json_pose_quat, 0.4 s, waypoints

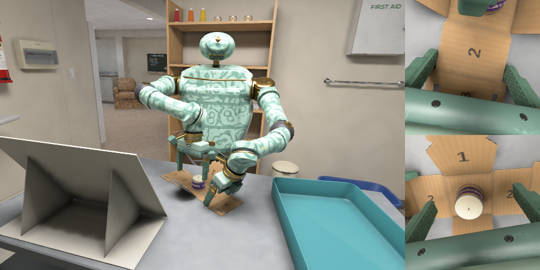R 531 28 74, 6 0 -100, -38 -92 -2, 110. L 566 136 15, -23 -38 -90, -86 51 0, 97. Base. Camera 1225 258 441, -92 -26 -29, -28 96 3
{"right": {"position": [0.531, 0.028, 0.074], "rotation": [0.004, -0.980, 0.195, -0.027], "gripper": 0.110}, "left": {"position": [0.566, 0.136, 0.015], "rotation": [0.196, 0.480, -0.848, 0.111], "gripper": 0.097}, "base": [0.000, 0.000, 0.000]}

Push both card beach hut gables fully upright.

{"right": {"position": [0.525, 0.009, 0.075], "rotation": [0.014, -0.995, 0.058, -0.079]}, "left": {"position": [0.566, 0.135, 0.014], "rotation": [0.196, 0.482, -0.847, 0.110], "gripper": 0.095}}
